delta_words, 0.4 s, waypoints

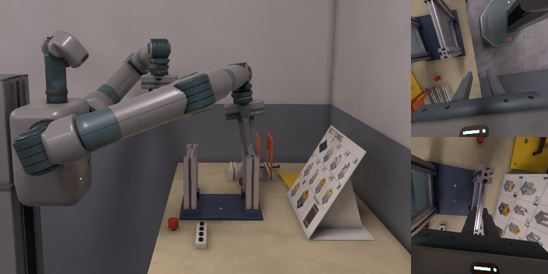R 151 377 1645, 16 99 0, 99 -16 -1, 19. L -165 303 1823, 0 100 0, -100 0 2, 42. Base. Camera 580, 0 20 98, 100 0 0

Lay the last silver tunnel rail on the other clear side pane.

R right 3 down 4 tipleft 10 close 19 L right 0 B500500500
